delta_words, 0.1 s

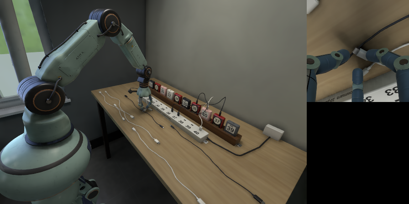R -50 514 880, 0 100 0, 42 0 91, 29, tips 0 -23 146, 19 11 146, -19 11 146. Base. Camera 556, 2 48 88, 100 -3 0

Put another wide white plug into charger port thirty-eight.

R down 8 away 1 tipaway 0 open 1t500500500i500500500m501501500
